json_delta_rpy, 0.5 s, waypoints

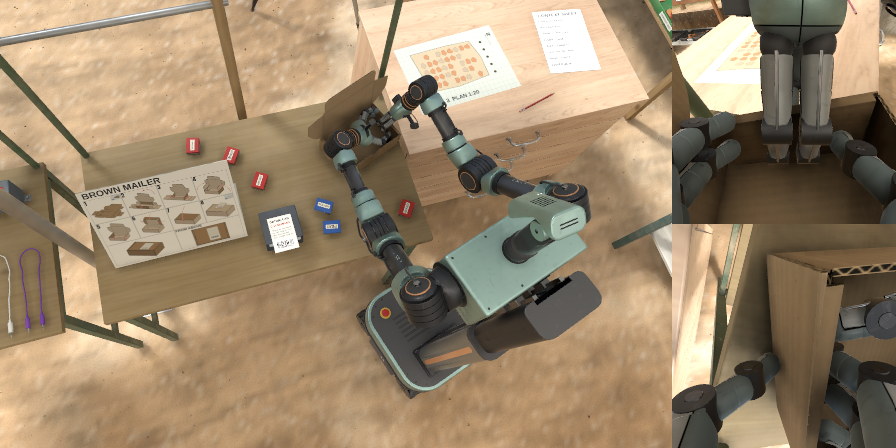R 658 -117 29, 17 32 -93, -13 94 30, 8, tips 0 -11 145, 12 13 145, -12 14 146. L 657 -90 61, 14 -88 -46, -97 -3 -24, 69, tips 0 43 145, 12 -44 147, -12 -41 147. Base. Camera 41 595 1601, 24 -22 -95, -54 -84 6

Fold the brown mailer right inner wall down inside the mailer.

{"right": {"position": {"x": 0.4, "y": 0.3, "z": 0.1}, "rotation": {"roll": 0.1, "pitch": -0.1, "yaw": 0.0}, "grip": 0.03, "thumb": {"thumb_x": 0.0, "thumb_y": 1.4, "thumb_z": -0.2}, "index": {"index_x": 0.0, "index_y": -1.2, "index_z": -0.1}, "middle": {"middle_x": 0.0, "middle_y": -1.7, "middle_z": -0.9}}, "left": {"position": {"x": -6.2, "y": 40.8, "z": 39.8}, "rotation": {"roll": 0.6, "pitch": 2.2, "yaw": 0.4}, "grip": 0.54, "thumb": {"thumb_x": 0.0, "thumb_y": -0.1, "thumb_z": 0.4}, "index": {"index_x": 0.0, "index_y": 3.4, "index_z": 0.0}, "middle": {"middle_x": 0.0, "middle_y": -0.4, "middle_z": -0.5}}}
